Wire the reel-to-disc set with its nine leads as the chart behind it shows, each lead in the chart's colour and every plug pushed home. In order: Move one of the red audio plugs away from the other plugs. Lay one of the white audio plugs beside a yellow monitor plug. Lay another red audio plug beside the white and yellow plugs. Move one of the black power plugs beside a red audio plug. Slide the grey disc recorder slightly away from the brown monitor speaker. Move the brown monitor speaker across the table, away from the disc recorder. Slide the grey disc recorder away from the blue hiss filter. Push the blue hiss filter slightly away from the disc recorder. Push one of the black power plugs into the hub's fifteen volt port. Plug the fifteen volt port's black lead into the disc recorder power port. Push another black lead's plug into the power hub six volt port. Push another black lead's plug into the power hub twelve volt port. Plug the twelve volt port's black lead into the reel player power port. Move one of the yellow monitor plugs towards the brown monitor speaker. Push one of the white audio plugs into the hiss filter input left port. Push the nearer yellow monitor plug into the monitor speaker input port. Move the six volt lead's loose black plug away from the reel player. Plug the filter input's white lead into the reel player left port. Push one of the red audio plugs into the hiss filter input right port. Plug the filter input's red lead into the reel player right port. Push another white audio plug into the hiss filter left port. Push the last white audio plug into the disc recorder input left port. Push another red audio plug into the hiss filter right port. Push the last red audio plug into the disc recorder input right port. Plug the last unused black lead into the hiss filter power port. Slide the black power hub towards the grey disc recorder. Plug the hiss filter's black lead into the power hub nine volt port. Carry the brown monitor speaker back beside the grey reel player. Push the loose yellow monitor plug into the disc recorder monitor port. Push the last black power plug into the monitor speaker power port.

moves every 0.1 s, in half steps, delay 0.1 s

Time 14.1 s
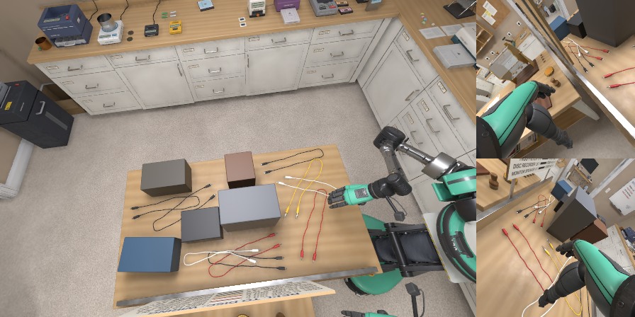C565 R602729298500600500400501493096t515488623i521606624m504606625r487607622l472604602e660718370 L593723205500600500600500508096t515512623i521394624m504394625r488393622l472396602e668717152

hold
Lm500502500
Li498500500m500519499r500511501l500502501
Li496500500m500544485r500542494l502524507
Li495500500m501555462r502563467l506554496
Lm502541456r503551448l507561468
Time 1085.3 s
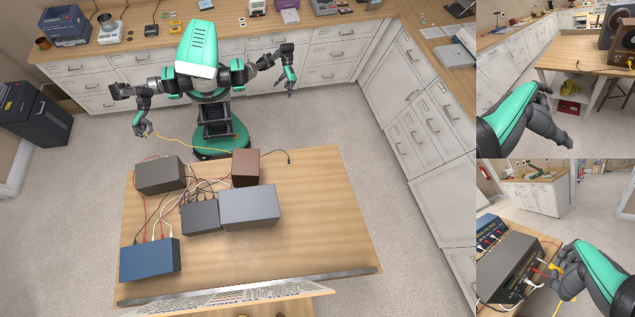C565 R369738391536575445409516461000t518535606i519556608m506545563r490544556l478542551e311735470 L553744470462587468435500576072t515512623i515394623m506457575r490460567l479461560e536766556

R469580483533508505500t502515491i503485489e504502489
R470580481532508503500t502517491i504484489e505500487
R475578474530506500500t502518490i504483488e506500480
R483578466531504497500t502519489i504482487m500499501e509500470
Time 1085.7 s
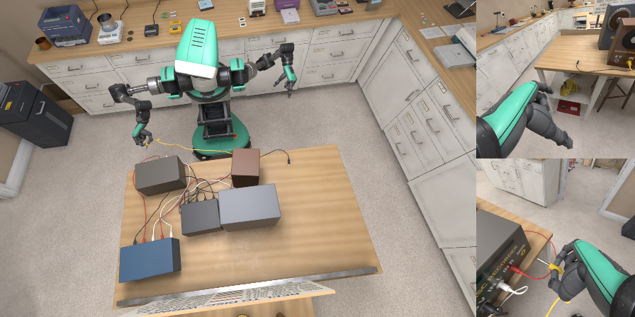C565 R363756388531588463407521471001t518535606i519556608m506546562r490543555l478542551e312736468 L553743470462587468435500576072t515512623i515394623m506457575r490460567l479461560e536766556

R491568460526502495500t503521486i505480484e513498464
R497552458519502494500t503523484i505478482e513494464
R500532465t504524483i506477481
R502512475504500498500
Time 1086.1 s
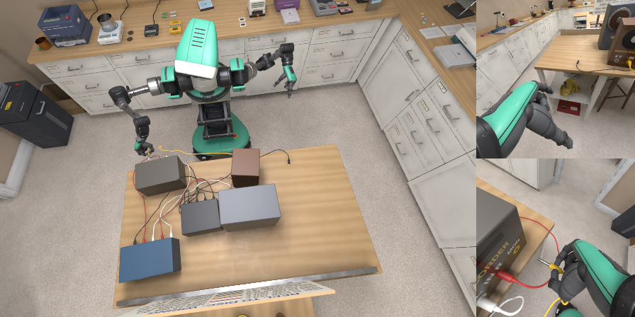C565 R360771381533592480407529478000t518535606i519556608m506545563r490543555l478542551e315736461 L553744470462587468435500576072t515512623i515394623m506457575r490460567l479461560e536766556

R501502488t503523485i505478483
R501500497t502519489i504482487m500501499l500501499
Rt501515492i503485490m500501498r500501499
Rt501511494i502488492
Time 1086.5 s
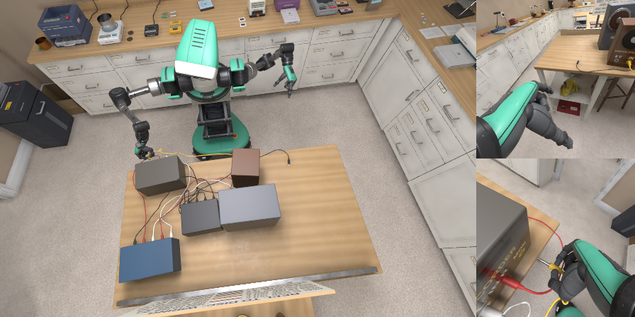C565 R361772378534592482407530478000t518535606i519556608m506545563r490543555l478542550e316735458 L553744470462587468435500576072t515512623i515394623m506457575r490460567l479461560e536766556

Ri502488492
Rt502512494m500500501r500499500l501499501
hold
hold
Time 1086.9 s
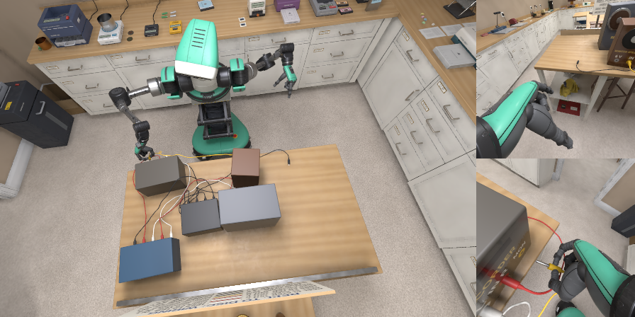C565 R361772378534592481407530478001t517535607i522556609m506546562r490544555l478542550e316735458 L553744470462587468435500576072t515512623i515394623m506457575r490460567l479461560e536766556

hold
hold
hold
hold
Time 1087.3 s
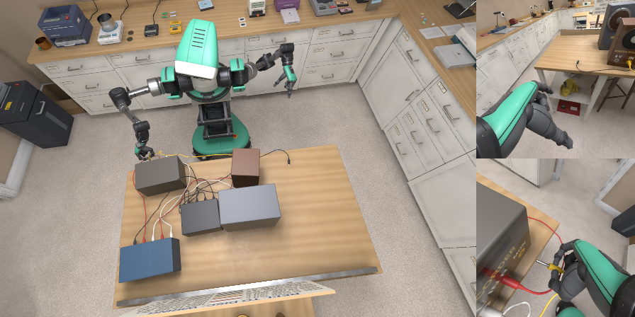C565 R361772378534592481407530478001t517535607i522556609m506546562r490543555l478542550e316735458 L553744470462587468435500576072t515512623i515394623m506457575r490460567l479461560e536766556

hold
hold
hold
hold
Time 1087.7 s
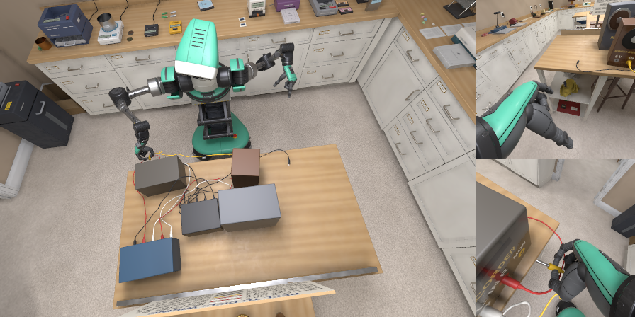C565 R361772378534592481407530478001t517535607i522556609m506546562r490543555l478542550e316735458 L553744470462587468435500576072t515512623i515394623m506457575r490460567l479461560e536766556

hold
hold
Rt504512493r500500501
hold
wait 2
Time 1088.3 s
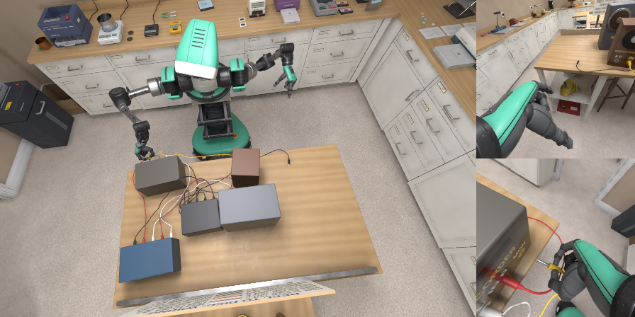C565 R361772378534592481407530478001t518535606i522556609m506546562r490543556l478542551e316735458 L553744470462587468435500576072t515512623i515394623m506457575r490460567l479461560e536766556

hold
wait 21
Rt504513493
hold
hold
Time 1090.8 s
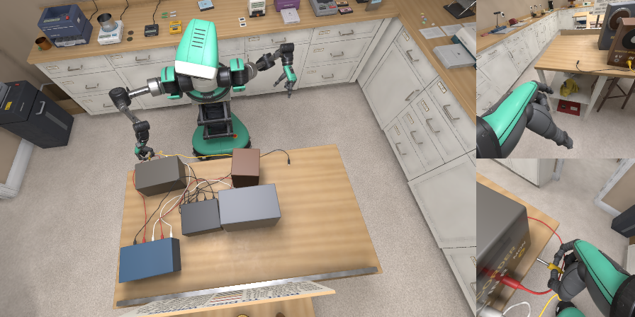C565 R361772378534592481407530478001t519535606i522556609m506546562r490543556l478542551e316735458 L553744470462587468435500576072t515512623i515394623m506457575r490460567l479461560e536766556

hold
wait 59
R507490506501498502500
R517478514502498504500
R531460526501496506500
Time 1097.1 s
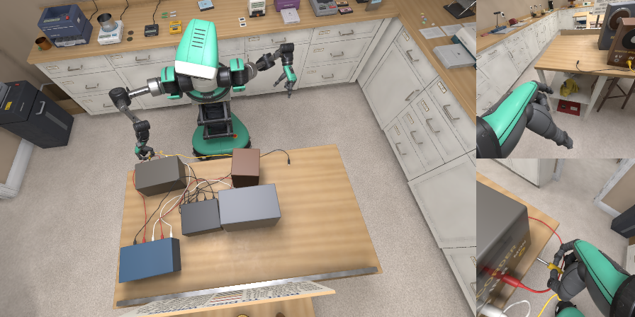C565 R361771379533593482407529477001t520535606i522556609m506546562r490543556l478542551e316735458 L553744470462587468435500576072t515512623i515394623m506457575r490460567l479461560e536766556

R543448534501494508500
R549442537502492510500
R552442538504492509500t504516491i500486490
R560450533503492507500t504518489i501483488
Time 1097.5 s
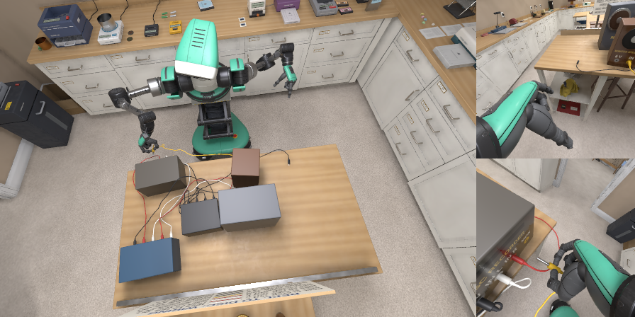C565 R371759387527595485406523473001t520535606i521556608m506546562r490543556l478542551e319730454 L553744470462587468435500576072t515512623i515394623m506457575r490460567l479461560e536766556

R573464523501492508500t504520487i502482487e534458463
R588480512501492508500t504523485i504481486e546440460
R598490505501492508500t503524484i505480486e559424461
R601498502501494506500t503525482i506478484e570428461
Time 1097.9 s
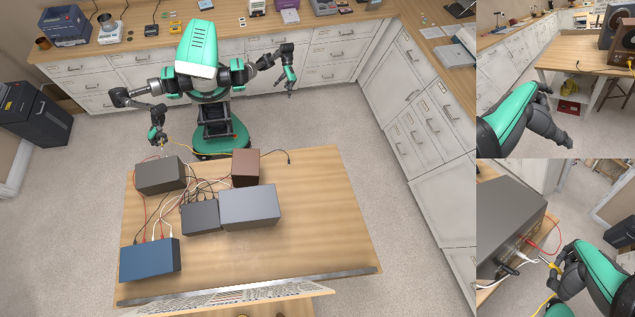C565 R386755390523596486407518469001t521535606i519556608m506546562r490543556l478542551e325723448 L553744470462587468435500576072t515512623i515394623m506457575r490460567l479461560e536766556

R601498502501494506500e580430463
R601500502501494506500e583446461
R601498502499492507500e585460460
R600502500499492507500e589464468
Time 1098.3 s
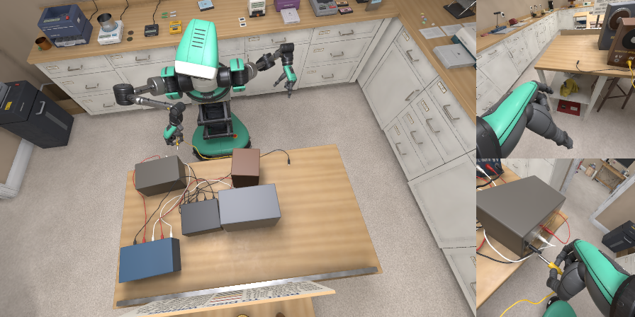C565 R407754390518598487407513465000t521535606i518556608m506546562r490543556l478542551e342709439 L553744470462587468435500576072t515512623i515394623m506457575r490460567l479461560e536766556

R596504495498494505500e591462478
R580514484497496503500e580480478
R566522471496496502500e569500474
R554534459498496501500e560512474
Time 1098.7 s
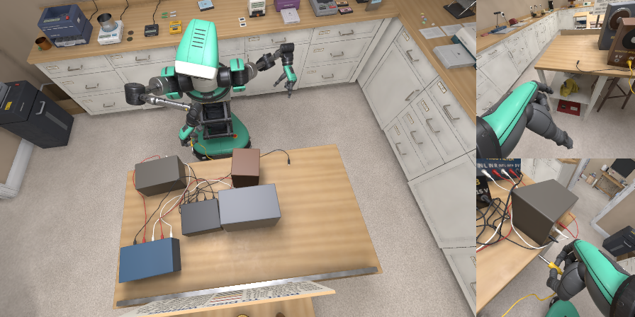C565 R425756388514598486408508461000t521536606i518556609m506546562r490543556l478542551e360702433 L553744470462587468435500576072t515512623i515394623m506457575r490460567l479461560e536766556

R549538452496496502500
R546540451
R546538451496498502500t502525482i506478483
R545538452495498502500
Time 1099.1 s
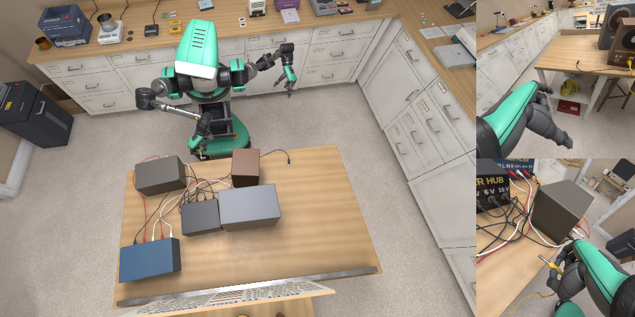C565 R435764378513598486409506459000t521536606i518556609m506546562r490543556l478542551e373706428 L553744470462587468435500576072t515512623i515394623m506457575r490460567l479461560e536766556

R541538454494498501500
R534536459491498500500
R525534463488498499500
R518530466488500497500
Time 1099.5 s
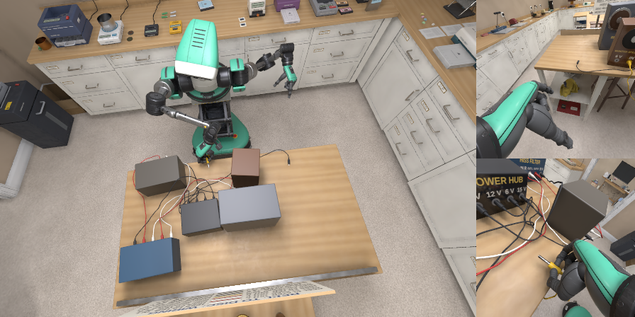C565 R444772369512597481409503458000t521536606i518556609m506546562r490543556l478542551e384711424 L553744470462587468435500576072t515512623i515394623m506457575r490460567l479461560e536766556

R515528469487500495500
R512524473485500496500
R509520476484500494500t501522484i505479484
R508516479486500493500t500519488i504482488r500501499
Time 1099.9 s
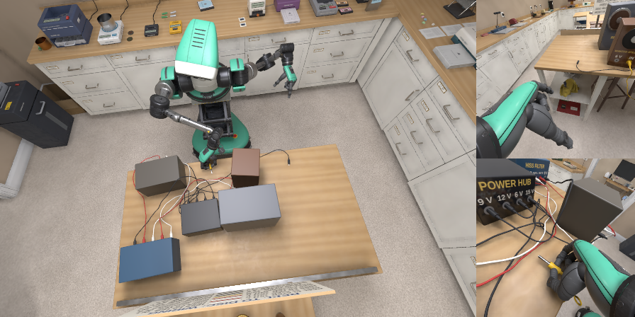C565 R447778363515595472409502458000t521536606i518556609m506546562r490543556l478542551e388715423 L553744470462587468435500576072t515512623i515394623m506457575r490460567l479461560e536766556

R507512482486500493500t500515491i503486491m500500499r500501498l500501499
R505506487489500496500t500512493i503489493
R503504492495500498500r499500500
R501504497497500499500i501488492m500500501l500500501
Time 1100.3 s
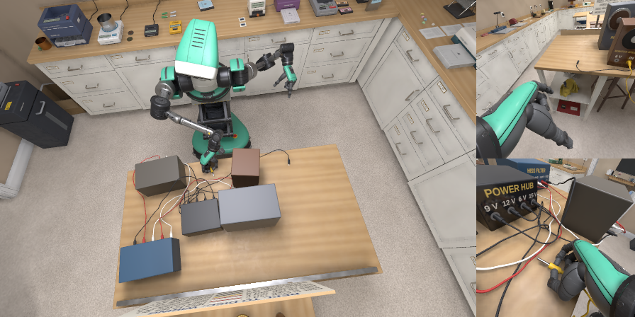C565 R449780359518592465410502457001t519535606i521557609m506546561r490544555l478543550e388717422 L553744470462587468435500576072t515512623i515394623m506457575r490460567l479461560e536766556

Rt501513492i500486491
R499502498t501516490i498484489
Rt503519488i499482487l501499500
R501502502t504521487i504481487m500499500
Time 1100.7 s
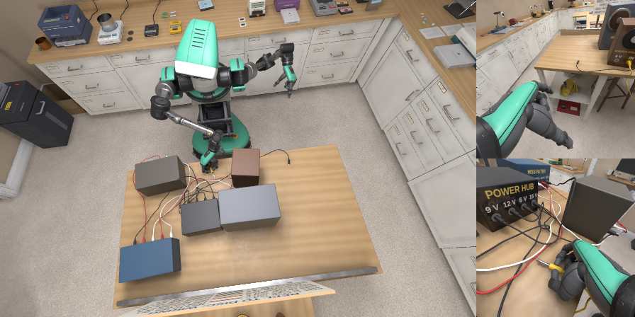C565 R449780358519591464409502458001t518535606i519556608m506546562r489544555l477542551e389717422 L553744470462587468435500576072t515512623i515394623m506457575r490460567l479461560e536766556

Rt504523485i504479485
Rt504525483i505477483
hold
hold
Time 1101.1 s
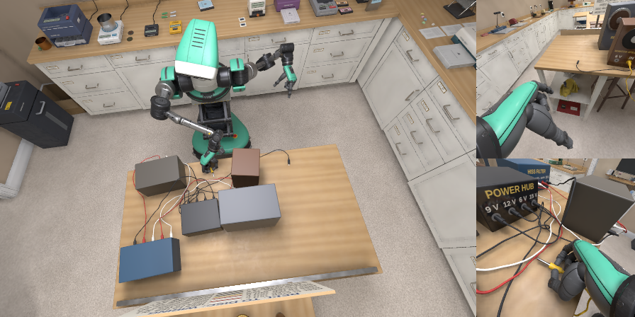C565 R449780358519591464410502457000t518536606i519556608m506545562r489544556l478542550e389717422 L553744470462587468435500576072t515512623i515394623m506457575r490460567l479461560e536766556

hold
Rt503521486i505480486
Rt501509495i502490495
Rt500499500i500499500
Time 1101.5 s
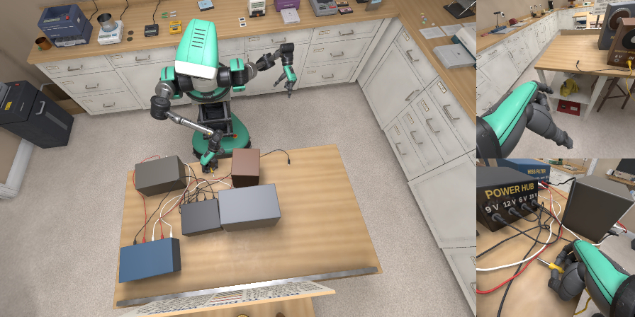C565 R449780358519591464410502457000t518536606i518556608m506545562r489544556l478542550e389717422 L553744470462587468435500576072t515512623i515394623m506457575r490460567l479461560e536766556

Rt500499500i500501500
Rt500499500i499502500
Rt500498500i500502499
Rt500495501i500505499m500500501
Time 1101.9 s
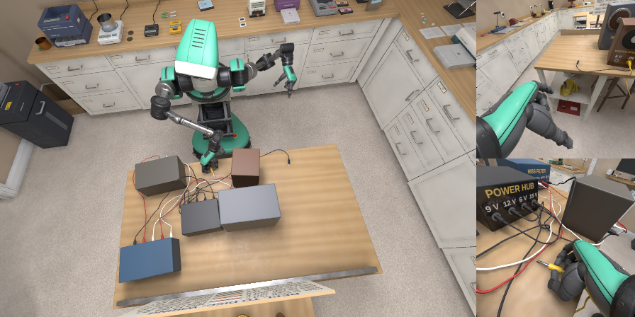C565 R449780359519591464410502457003t518534606i518559609m506545562r489544556l478542550e389718422 L553744470462587468435500576072t515512623i515394623m506457575r490460567l479461560e536766556

Rt499489501i499511499m500499505r500499502l500499501
Rt499491501i499509500m500498507r500498504l501498505
Rt499497499i499504500m500498508r500499505l501499504
Rt500502499m500500506r500499503l501499506
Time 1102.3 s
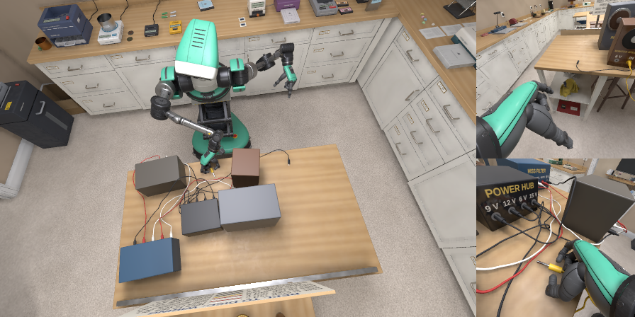C565 R449780359519591464410502457017t517524607i517568608m506543568r489542558l478540553e389718422 L553744470462587468435500576072t515512623i515394623m506457575r490460567l479461560e536766556

Rm500501504r501497504
Rt500501500m500501503r501498504l500499504
Rr500499505
Rr500500502
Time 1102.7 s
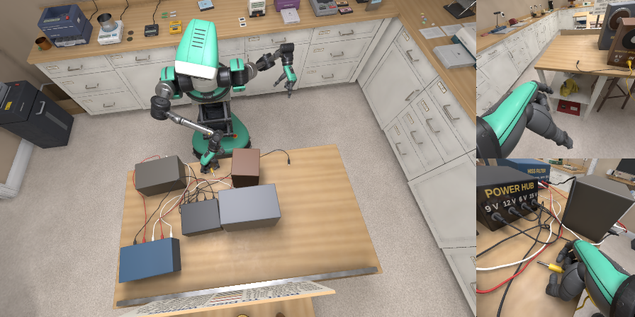C565 R449780359519591464410502457015t517526606i517568608m506544574r490540564l478539559e389718422 L553744470462587468435500576072t515512623i515394623m506457575r490460567l479461560e536766556

R500496500r500500502
R500490500
R497482503499500498500
R495476509497500497500
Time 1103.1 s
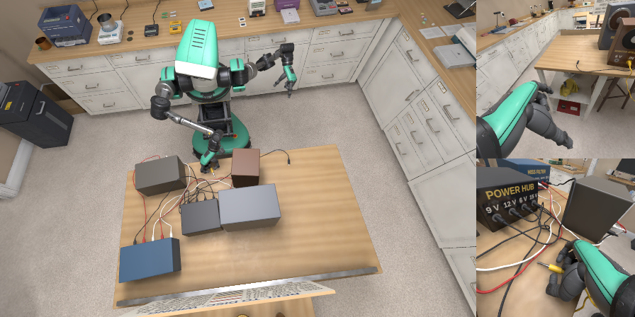C565 R449779359519591464409502458015t517526607i517568608m506544574r490540566l478539559e389717422 L553744470462587468435500576072t515512623i515394623m506457575r490460567l479461560e536766556

R493472514495500498500
R491472519492500497500
R493480518492500497500
R495486513
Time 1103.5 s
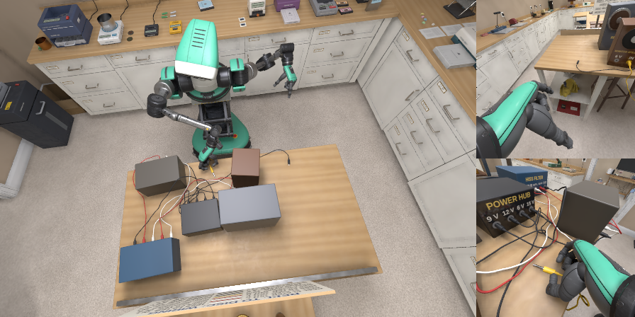C565 R447773362521589459410502457015t517526607i517568608m506544574r490540566l478539559e384713424 L553744470462587468435500576072t515512623i515394623m506457575r490460567l479461560e536766556

R496494506497500499500
hold
hold
R500498500
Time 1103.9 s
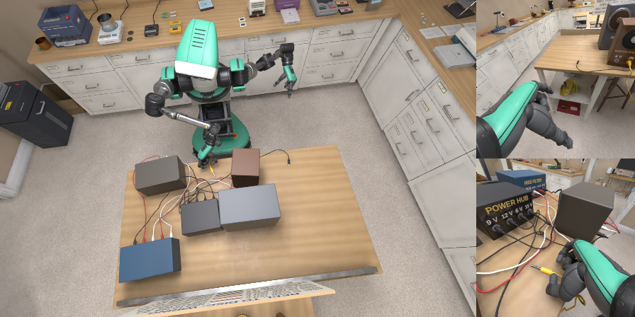C565 R447773363522588458410502457015t517526607i517568608m506544574r490540566l478539559e383713424 L553744470462587468435500576072t515512623i515394623m506457575r490460567l479461560e536766556

hold
hold
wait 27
R501506497
R504514494
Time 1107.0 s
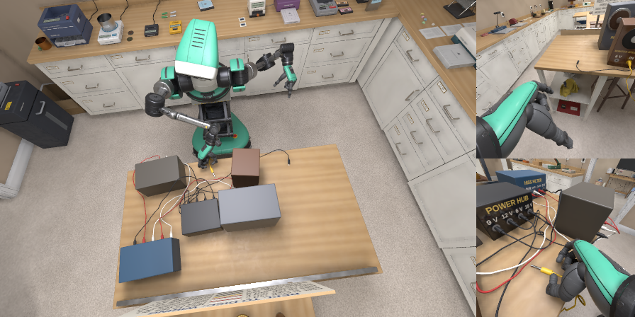C565 R447773363522588458410502457015t517526607i517568608m506544574r490540566l478539559e383713424 L553744470462587468435500576072t515512623i515394623m506457575r490460567l479461560e536766556

R504522489497498499500
R504528489
R504528489e500522491
R503524492e500530489
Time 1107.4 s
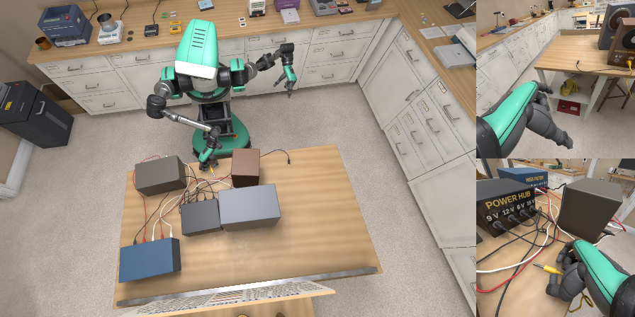C565 R448777360522588457410502456015t517526607i517568608m506544574r490540566l478539559e384715423 L553744470462587468435500576072t515512623i515394623m506457575r490460567l479461560e536766556

R503518497e497522493
R501512497e497506499
hold
hold
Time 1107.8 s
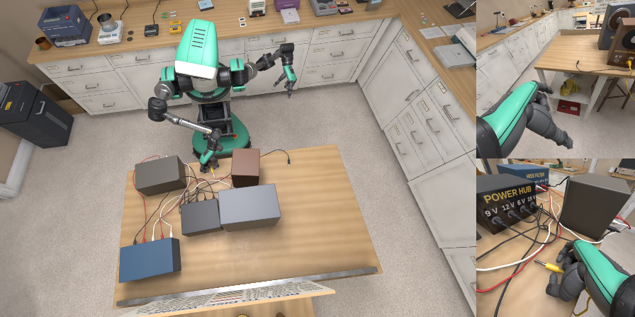C565 R448781360522588457410502456014t517526607i517567607m506544574r490540566l478539559e384719421 L553744470462587468435500576072t515512623i515394623m506457575r490460567l479461560e536766556

hold
hold
hold
hold
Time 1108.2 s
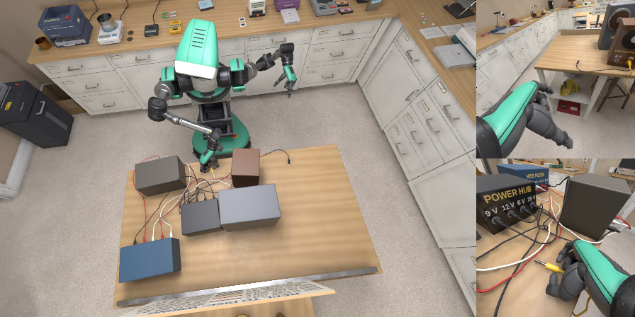C565 R448781360522588457410502456014t517526607i517567607m506544574r490540566l478539559e384719421 L553744470462587468435500576072t515512623i515394623m506457575r490460567l479461560e536766556

hold
hold
Ri500501501
hold
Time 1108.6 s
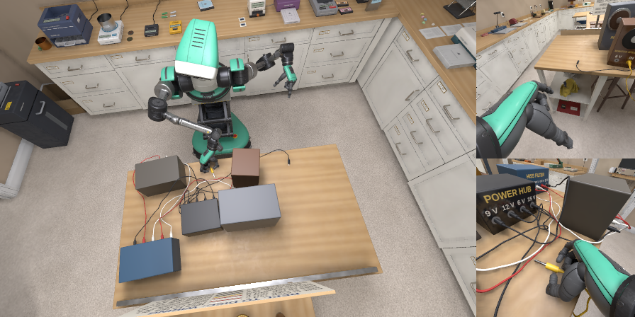C565 R448781360522588457410502456014t517526607i517567607m506544574r490540566l478539559e384719421 L553744470462587468435500576072t515512623i515394623m506457575r490460567l479461560e536766556

Rt500504500i500497501
R500500500t500505500i500495500
R500498500
Rt500503500i501495500
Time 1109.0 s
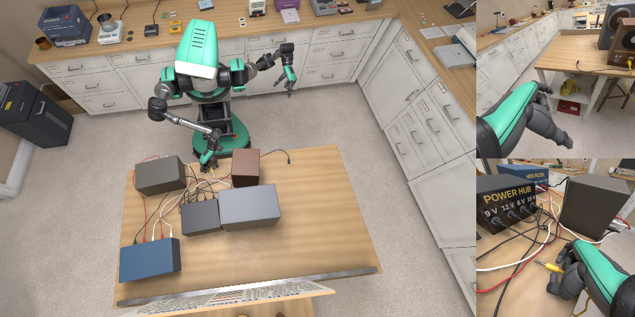C565 R448781360522588457410502456009t517530607i518564608m506544574r490540566l478539559e384719421 L553744470462587468435500576072t515512623i515394623m506457575r490460567l479461560e536766556

Ri500495500
Ri500495500
Rt500502500i500495500
Rt500503500i501495500
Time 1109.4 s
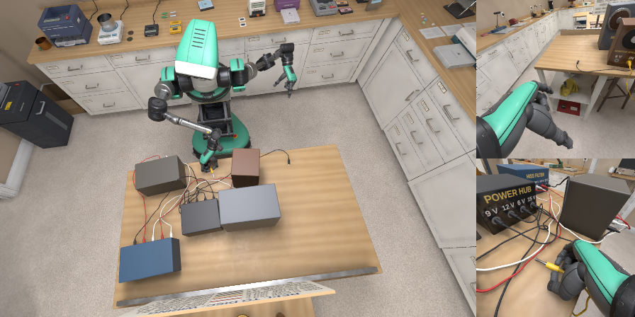C565 R448780360522588457410502456004t517532607i518559608m507544574r490540566l478539559e384719421 L553744470462587468435500576072t515512623i515394623m506457575r490460567l479461560e536766556

R500498500t500501499i500498499
R500490500t501512494i502489493m500500498r500501498l501501499
R497478503499500498500t503521487i504481486m500500497r500500497l501501497
R490462511498500496500t504525483i506478483m500500497r500500497
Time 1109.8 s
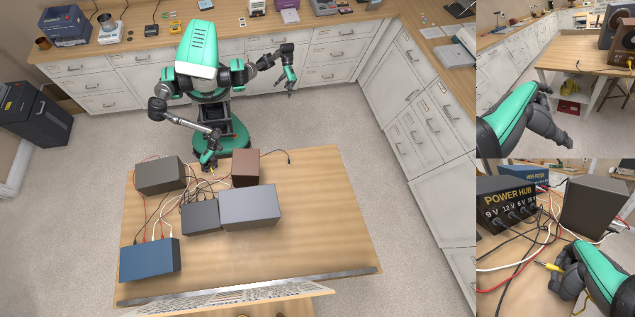C565 R448779360522588457410502456001t517534606i519556607m507544573r490540565l479539559e384719421 L553744470462587468435500576072t515512623i515394623m506457575r490460567l479461560e536766556

R476448524498502495500t504524484m500500497r500500497l501500498
R460440537497506493500t503522486i505479485m500500497r500500497l500500498
R446438550496510491500t502517490i504483489m500500497r500500497l500500498
R435442557497510488500m500500497r500500497l500500498e419466529
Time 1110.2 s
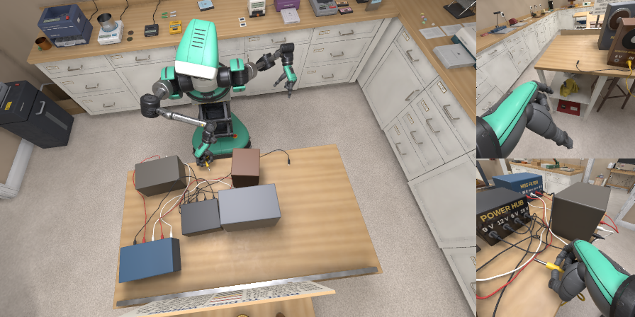C565 R442768365525585455409505459000t517535606i518556608m507544569r490540561l479540555e377714423 L553744470462587468435500576072t515512623i515394623m506457575r490460567l479461560e536766556

R426450556498508490500t503519488i505481486m500500497r500500497l500501498e414472533
R417462556500506491500t503521486i505479484m500500497l500501498e409482538
R410474555501506493500t504523484i506477482m500500497r500501498l500501498e407494541
R408480554502506495500m500500497l500501498e406504545
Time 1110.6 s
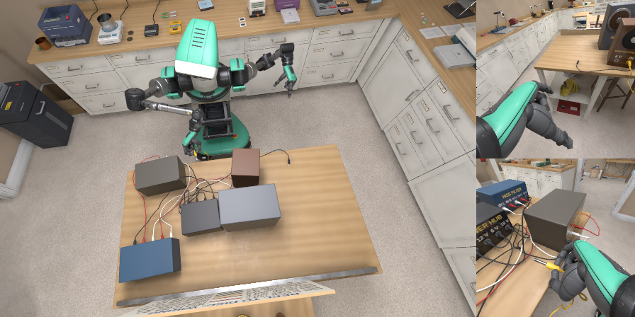C565 R424758378529582451407512464000t517535606i518556608m507544565r491540558l479541552e353708432 L553744470462587468435500576072t515512623i515394623m506457575r490460567l479461560e536766556

R407482552502506495500m500501498r499501499e407512552
R405486546503506497500r499501499e407520556
R401490537505506496500e409530562
R399500523505504496500e411542565
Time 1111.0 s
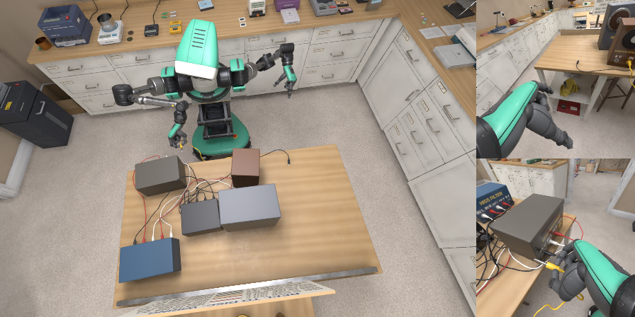C565 R407755387530582451407515467000t517536606i518557608m507545563r490541557l478542551e339711441 L553744470462587468435500576072t515512623i515394623m506457575r490460567l479461560e536767556

R393510510505504498500r500502499e418554567
R392512502505506498500e429556568
R393514499507506497500e440560568
R394516496507506497500e450564566
